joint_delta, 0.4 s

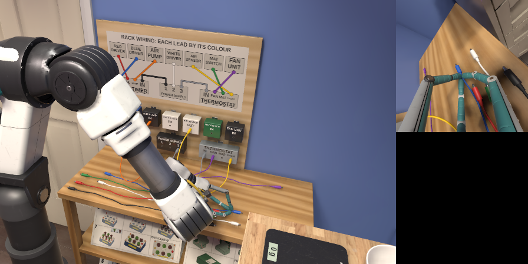R joints -2 35 -36 88 -17 -85 -63, 413 -510 762, 19 -72 -67, -17 65 -74, 4, tips 0 -8 200, 7 2 199, -9 3 199. Torso joints 515. Base. Camera -521 -507 1629, 86 12 -50, 17 -99 4

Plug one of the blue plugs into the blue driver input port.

R498503502506502497498496t500502500i493498500m506499500 B500500500
